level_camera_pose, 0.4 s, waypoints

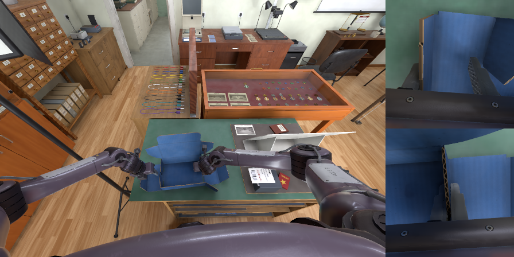R 55 769 345, -5 92 38, 99 0 13, 3. L -230 766 297, 20 97 14, 97 -22 11, 52. Base. Camera 787, 0 77 63, 100 0 0
R514692336495592538599500513003 L442691324520597514597478511052 B500500500

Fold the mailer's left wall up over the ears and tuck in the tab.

R514695336495592538599500513003 L444684325546586523586451510088
